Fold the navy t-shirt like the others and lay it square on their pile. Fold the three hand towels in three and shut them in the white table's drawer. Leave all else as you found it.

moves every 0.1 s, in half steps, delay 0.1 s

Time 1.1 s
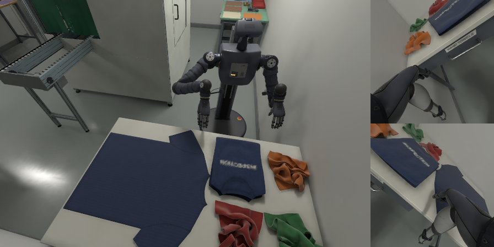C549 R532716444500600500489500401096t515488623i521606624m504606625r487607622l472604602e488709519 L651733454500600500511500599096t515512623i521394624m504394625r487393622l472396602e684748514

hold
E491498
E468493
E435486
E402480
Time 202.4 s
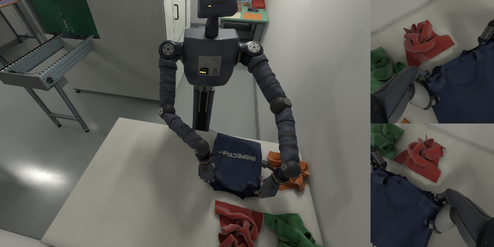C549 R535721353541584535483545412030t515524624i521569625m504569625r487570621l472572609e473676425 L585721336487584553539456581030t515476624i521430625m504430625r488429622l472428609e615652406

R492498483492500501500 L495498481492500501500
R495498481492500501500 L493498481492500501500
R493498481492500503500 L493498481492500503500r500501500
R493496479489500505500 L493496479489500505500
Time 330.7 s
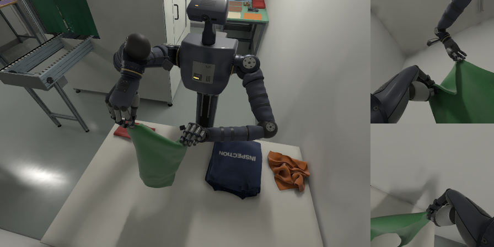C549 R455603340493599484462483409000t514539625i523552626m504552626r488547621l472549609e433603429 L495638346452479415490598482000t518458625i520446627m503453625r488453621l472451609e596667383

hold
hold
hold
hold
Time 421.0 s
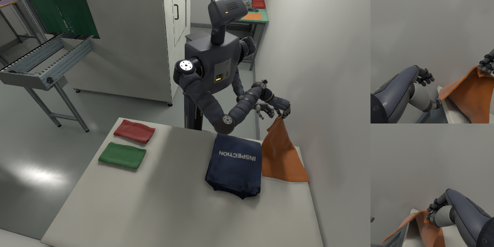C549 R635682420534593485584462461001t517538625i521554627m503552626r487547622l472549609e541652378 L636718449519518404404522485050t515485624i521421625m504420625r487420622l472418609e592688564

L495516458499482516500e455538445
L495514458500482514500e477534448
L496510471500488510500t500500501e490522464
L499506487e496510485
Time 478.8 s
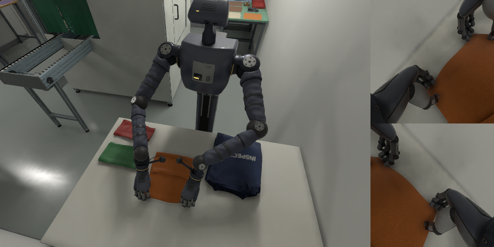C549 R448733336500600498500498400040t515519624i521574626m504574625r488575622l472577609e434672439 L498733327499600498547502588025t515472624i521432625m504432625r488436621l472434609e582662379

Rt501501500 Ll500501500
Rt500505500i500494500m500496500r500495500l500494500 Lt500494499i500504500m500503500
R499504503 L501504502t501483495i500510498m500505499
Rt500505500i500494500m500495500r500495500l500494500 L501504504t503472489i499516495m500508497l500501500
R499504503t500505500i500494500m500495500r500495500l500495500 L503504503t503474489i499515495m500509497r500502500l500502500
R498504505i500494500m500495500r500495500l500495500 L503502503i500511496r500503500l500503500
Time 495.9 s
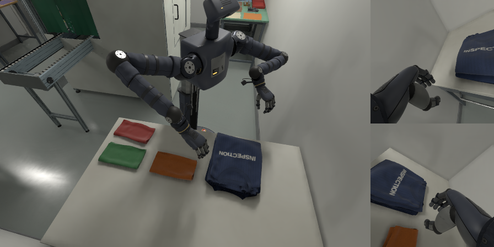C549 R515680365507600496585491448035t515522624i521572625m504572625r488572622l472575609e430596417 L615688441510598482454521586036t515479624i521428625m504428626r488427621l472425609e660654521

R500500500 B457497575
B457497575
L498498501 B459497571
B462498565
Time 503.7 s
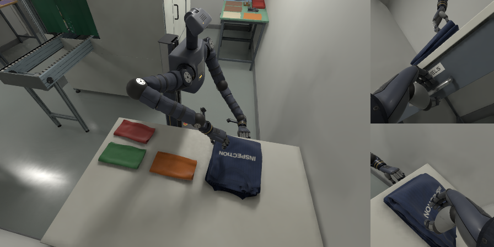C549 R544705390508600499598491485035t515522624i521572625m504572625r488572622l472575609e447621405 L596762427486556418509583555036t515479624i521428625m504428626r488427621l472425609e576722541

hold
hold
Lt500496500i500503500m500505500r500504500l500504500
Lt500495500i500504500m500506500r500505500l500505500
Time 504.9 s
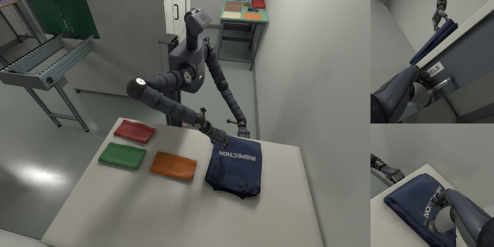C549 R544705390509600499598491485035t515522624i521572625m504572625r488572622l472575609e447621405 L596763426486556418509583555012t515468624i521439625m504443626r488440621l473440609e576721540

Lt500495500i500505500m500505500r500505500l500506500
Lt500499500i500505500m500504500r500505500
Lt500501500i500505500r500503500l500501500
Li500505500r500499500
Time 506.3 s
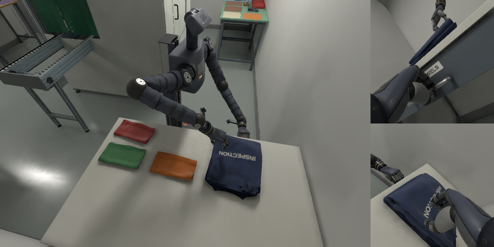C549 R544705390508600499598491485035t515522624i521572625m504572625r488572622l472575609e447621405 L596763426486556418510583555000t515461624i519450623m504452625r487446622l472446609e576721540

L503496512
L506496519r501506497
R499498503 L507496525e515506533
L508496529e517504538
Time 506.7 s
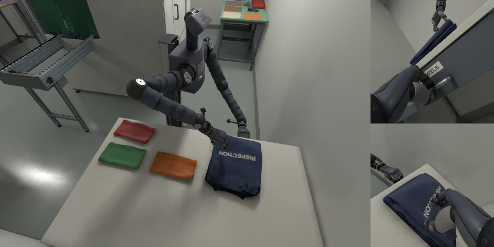C549 R544705390508600499598491485035t515522624i521572625m504572625r488572622l472575609e447621405 L597763428486556418510583555000t515461624i519450623m506452625r487446622l472446609e576721542

L508496534e513504540
L509496535
L510496537
L511496539
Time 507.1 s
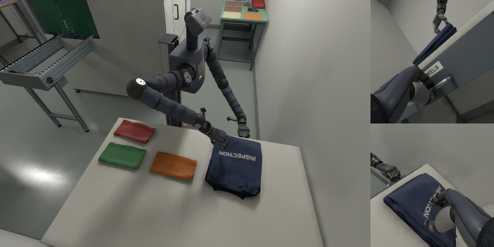C549 R544705390508600499598491485035t515522624i521572625m504572625r488572622l472575609e446621405 L598763434487556418510583555000t515461624i519450623m506452625r487446622l472446609e579722548

L511496541
L512496543
L514496546
L513496549
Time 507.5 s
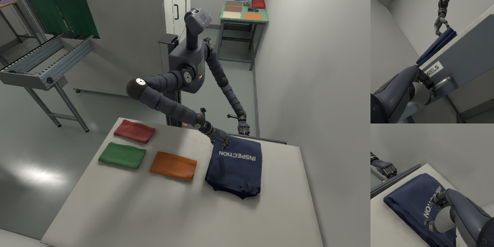C549 R544705390508600499598491485035t515522624i521572625m504572625r488572622l472575609e447621405 L600763442486556418510583555000t515461624i519450623m506452625r487446622l472446609e580724556

L514496551
L515496553
L515496554
L516496556
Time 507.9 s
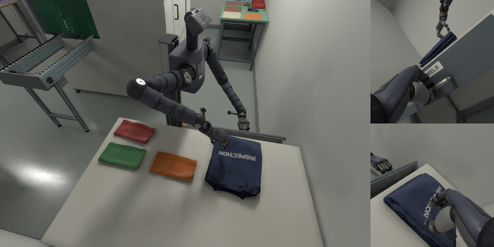C549 R544705390508600499598491485035t515522624i521572625m504572625r488572622l472575609e447621405 L603763452486556418510583555000t515461624i519450623m506452625r487446622l472446609e581724565

L518496560
L519496562
L519496564
L520496565r501507497l502504499
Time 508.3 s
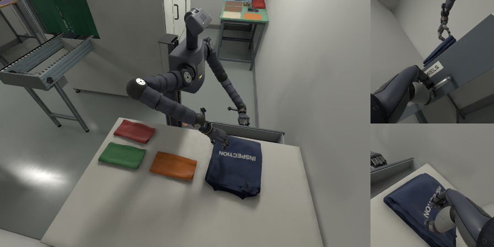C549 R544705390509600499598491485035t515522624i521572625m504572625r488572622l472575609e447621405 L605763463486556418510583555000t515461624i519450623m506452625r487446622l472446609e582723575

L520496570
L521496572
L522496574
L522496569
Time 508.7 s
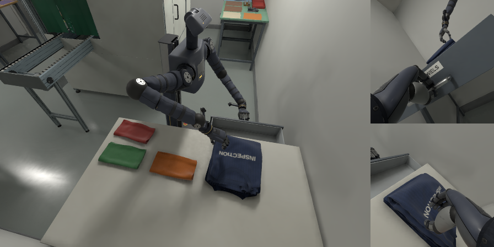C549 R544705390509600499598491485035t515522624i521572625m504572625r488572622l472575609e447621405 L609763477486556418510583555000t515462624i519450623m506452625r487446622l472446609e582722585

L517496547
hold
Lt503470486i501510496
hold
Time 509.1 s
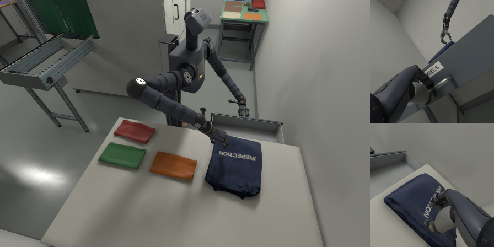C549 R544705390509600499598491485035t515522624i521572625m504572625r488572622l472575609e447621405 L611763484486556418510583555000t515462624i519450623m506452624r487446622l472446609e582720591

L504496505
L507496510
L509496520
L510496528
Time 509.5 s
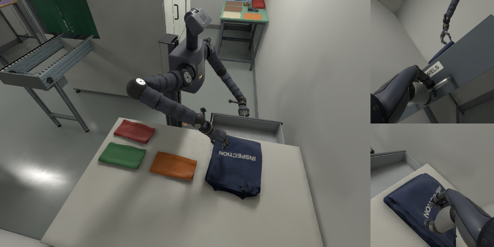C549 R544705390508600499598491485035t515522624i521572625m504572625r488572622l472575609e447621405 L611763485486556418510583555000t515462624i520450624m506452625r487446622l472446609e582720591

L510496528r502508496
L508496518
hold
hold
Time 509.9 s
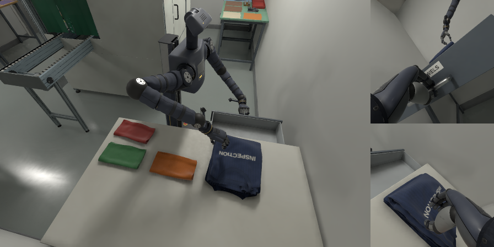C549 R544705390508600499598491485035t515522624i521572625m504572625r488572622l472575609e447621405 L612763489486556418510583555000t515462624i520450624m506452625r488446622l472446609e582719594

L506496513
L510496522
L510496528
L510496528
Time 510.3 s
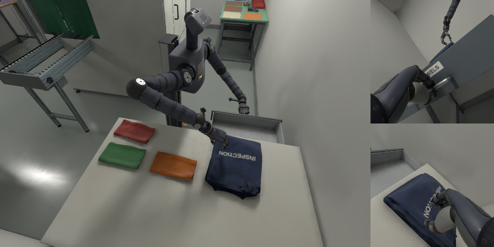C549 R544705390508600499598491485035t515522624i521572625m504572625r488572622l472575609e447621405 L613763491486556418510583555000t515462624i520450624m506452625r488446622l472446609e582718595

hold
hold
hold
L506496513i500509496m499507496r501507496
L510496522
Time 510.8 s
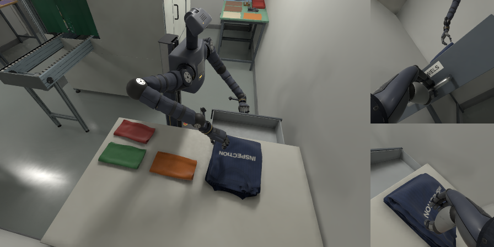C549 R544705390509600499598491485035t515522624i521572625m504572625r488572622l472575609e447621405 L613763494486556418510583555000t515462624i520450624m506452625r488446621l472446609e582718597

L510496528
L510496528m500505497
L509496520
hold
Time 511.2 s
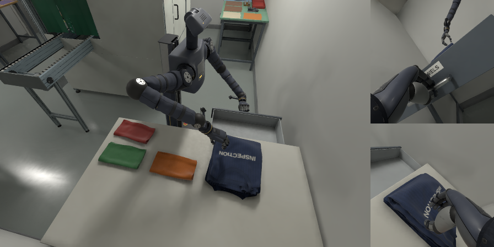C549 R544705390508600499598491485035t515522624i521572625m504572625r488572622l472575609e447621405 L614763498486556418510583555000t515462624i520450624m504452625r488446621l472446609e581717599

hold
hold
L507496512
L510496522
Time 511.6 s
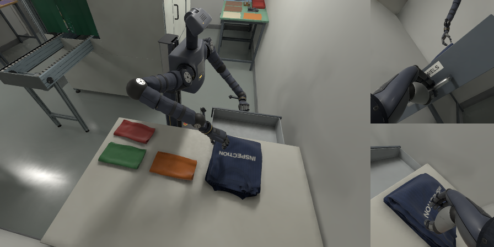C549 R544705390509600499598491485035t515522624i521572625m504572625r488572622l472575609e447621405 L614763499486556418510583555000t515462624i520450624m504452625r488446621l472446609e581717599

L510496528
L510496528
hold
hold
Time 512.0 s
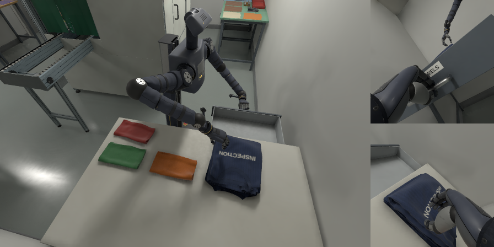C549 R544705390508600499598491485035t515522624i521572625m504572625r488572622l472575609e447621405 L615763503486556418510583555000t515462624i520450624m504452625r488446621l472446609e581716601

Li500508496m500504498r500506497
hold
L505496507
L507496512i500508497r501507496l501504499
L510496522t503471486
L510496528
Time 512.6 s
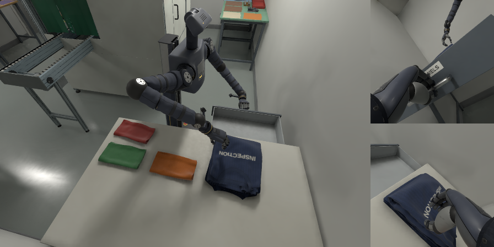C549 R544705390508600499598491485035t515522624i521572625m504572625r488572622l472575609e447621405 L616763504486556418510583555000t516461624i521449624m504451625r488446621l472446609e581715602

L510496528i499507497l501505498
L508496518
L507496510
hold
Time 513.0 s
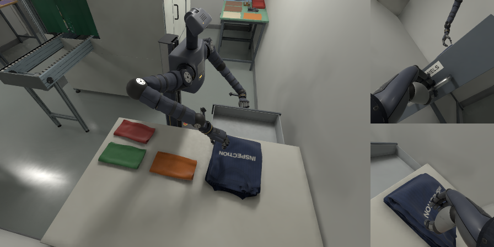C549 R544705390508600499598491485035t515522624i521572625m504572625r488572622l472575609e447621405 L617763508486556418510583555000t516462624i521450624m504452625r488446621l472446609e581714604

hold
L507496512
L510496522
L510496528
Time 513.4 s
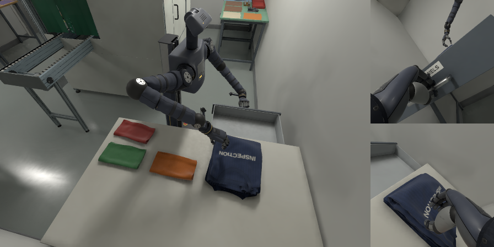C549 R544705390508600499598491485035t515522624i521572625m504572625r488572622l472575609e447621405 L617763509486556418511583555000t516462624i521450624m504451625r488446621l472446609e581714604

L510496528
L509496520
Lr501506497
hold
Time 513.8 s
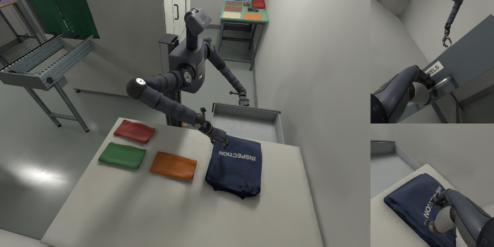C549 R544705390508600499598491485035t515522624i521572625m504572625r488572622l472575609e447621405 L618763513486556418511583555000t516462624i521450624m504452625r488446621l472446609e581713606

hold
L507496512
L510496522
L510496528
L510496528
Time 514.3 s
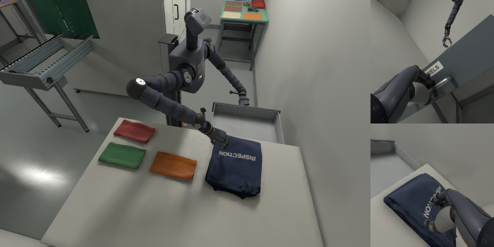C549 R544705390509600499598491485035t515522624i521572625m504572625r488572622l472575609e447621405 L619763515486556418511583555000t516462624i521450624m504451625r488446621l472446609e581713607

L508496518
L507496510
hold
hold
L508496514
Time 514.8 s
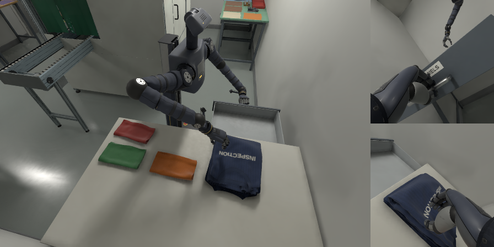C549 R544705390509600499598491485035t515522624i521572625m504572625r488572622l472575609e447621405 L619763518486556418510583555000t516462624i521450624m504452625r488446621l472446609e581712608

L510496522
L511496530m501505497
L514494536i499508496
L514494536t504470485i498514493m501509495r500504498l501503499
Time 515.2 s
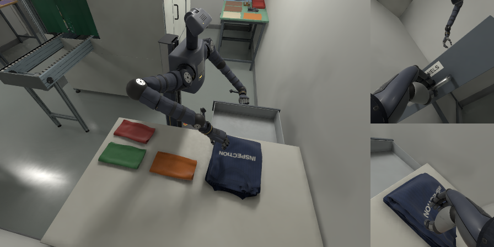C549 R543705389508600499598491485035t515522624i521572625m504572625r488572622l472575609e446621405 L619763519485555418511583554000t516461624i521448625m504450626r488445622l472445609e581712608

R501496508
L513494534
R503496507
hold
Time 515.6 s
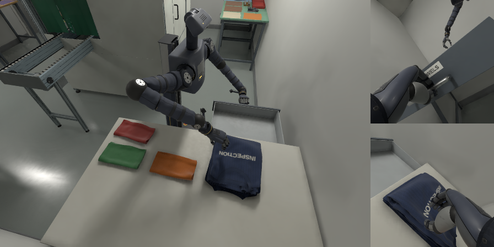C549 R543705389508600499598491484035t515522624i521572625m504572625r488572622l472575609e446621405 L619763519485555418511583554000t515460623i517447624m503449626r488443622l472444610e581712608

hold
R499494507 L513494525
L511494515
R498496505 L507492506
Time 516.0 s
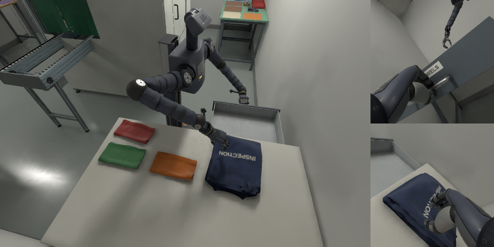C549 R544705389509600499598491485035t515522624i521572625m504572625r488572622l472575609e447621405 L619763519485556418511583555000t515460623i517447624m503449626r488443622l472444610e581712608

L505494498
L504494498
R497500499 L504494500
L504494500i503512495m501506496r500503499l500502500
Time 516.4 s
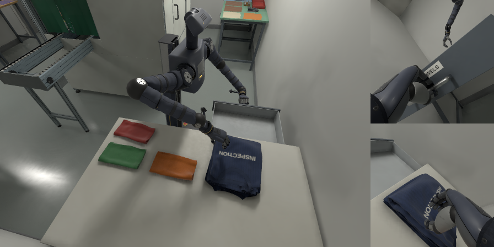C549 R544705390509600499599491485035t515522624i521572625m504572625r488572622l472575609e447621405 L619763518486556418510583555000t515461624i517449624m503451625r488445621l472445609e581712608

R497500499
L504494498
L504494498
R500500500 Lt502476489i499509496m501505497
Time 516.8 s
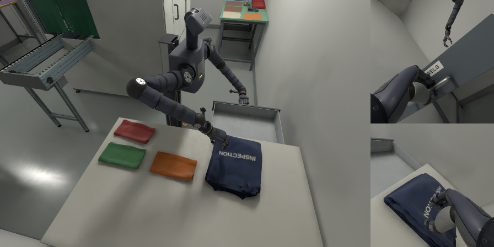C549 R543705390508600499598491485035t515522624i521572625m504572625r488572622l472575609e446621405 L619763518486556418510583555000t516461624i521450624m503452625r487445622l473445610e581712608

Lt500492497i499503499m501502499r500501500l500501500
R503500501 L503494501t500501500i500499500m500499500r500499500l500499500
Lt500501500i500497500m500497500r500497500l500498500
Lt500502500i500496500m499496500r500496500l500498500
Lt499502499i500495500m499496500r500495500l499495500
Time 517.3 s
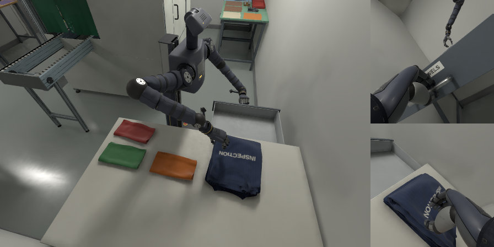C549 R544705390508600499598491485035t515522624i521572625m504572625r488572622l472575609e447621405 L620763518486556418509583555001t517465624i521448624m503450625r487444622l473444610e581712608

Lt499510499i500487501m500489499r500489500l500490500
Lt498517499i500483501m500485500r500489500l498485500
Lt499514500r500493500l499488500
Lt499505501i500493501m501489501r500494500l500492499
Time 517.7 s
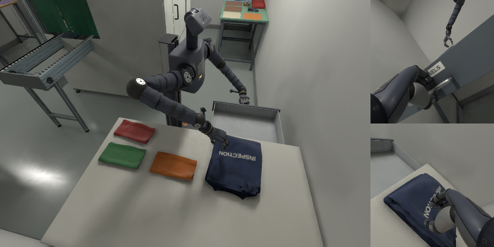C549 R544705390508600499598491485035t515522624i521572625m504572625r488572622l472575609e447621405 L620762518486556418509583555023t516475624i521435625m503439624r487433622l473433610e581712608

Lt500498501
hold
hold
hold
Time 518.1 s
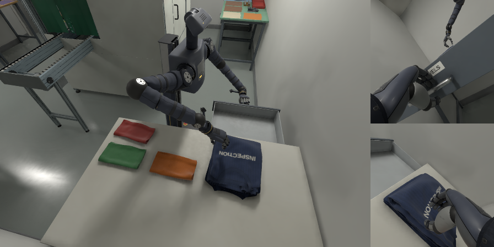C549 R544705390509600499598491485035t515522624i521572625m504572625r488572622l472575609e447621405 L620763518486556418509583555036t515479625i521428626m504428625r487427622l473425609e581712608

hold
R513500510t500495500i500504500m500504500r500505500l500504500 L502496514
R529500520499500498500t500487500i500513500m500513500r500512500l500513500 L503490527
R538500527t500479500i500520500m500520500r500516501l500519498 L506484533
R541500528t500480500i500519500m500519500r500519500l500517496 L507480530
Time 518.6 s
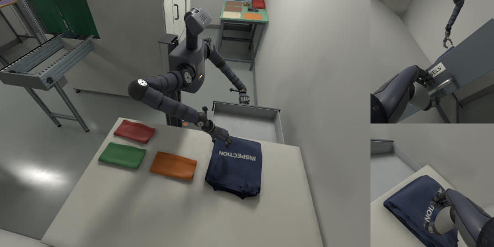C549 R548705393509600499598491485053t515513625i521581625m504581625r488580622l472584610e449621404 L620761522486556418509583555036t515478625i521428626m504428625r487427622l473425609e581711610

R543500527r500514499 L505476526
R545500528501502497500r500508499 L502474523
R550500530 L503468521500496500500
R555500535499500498500 L503460521498490501500
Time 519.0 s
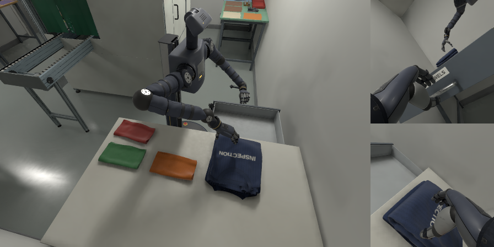C549 R557705398510599499598490484084t515497624i521596625m504596625r488597622l473595607e453630397 L621756527486556418509583555036t515478625i521428626m504428625r487427622l473425609e581707615

R556500537 L502452519496488500500
R558500538499500498500 L501448517496490500500
R558498538 L501444513496490500500
R558500538499500498500 L500446509496488502500
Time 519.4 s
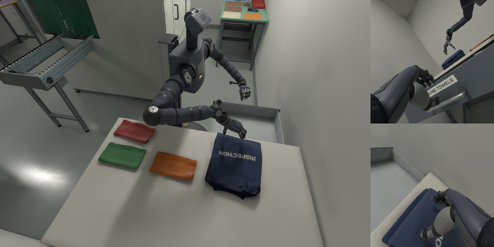C549 R569705406511599499598489484085t515497624i521596625m504596625r488597622l473595607e461648390 L622746531493554416505584554036t515478625i521428626m504428625r487427622l473425609e577701624

R557500536 L497452503496486502500
R555500535499500498500 L496456500496486500500
R552500534 L493456494495486498500
R549500533499500498500 L492458492493486499500
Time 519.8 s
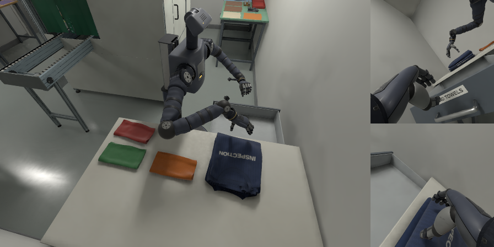C549 R581705414512599498598488484085t515497624i521596625m504596625r488597622l473595607e476669386 L622735531501552415499585552036t515478625i521428626m504428625r487427622l473425609e574695631

R549500533 L491460489494484501500
R548500534499500498500 L491460484496484500500
R547500532 L488462479496484500500e474502511
R543500527499500498500 L488466479496486500500e475508507
